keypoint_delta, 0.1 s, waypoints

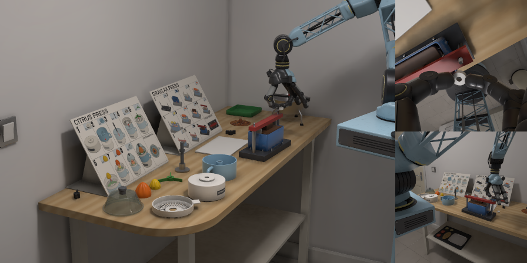R 365 637 2522, 1 100 -1, 89 0 46, 15, tips 0 -23 158, 30 115 165, 0 16 160, -30 111 167. Base. Camera 813, 0 28 96, 100 0 0

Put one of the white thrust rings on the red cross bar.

R494505514513501506486501492t500501499i500500500m500498499r500500500
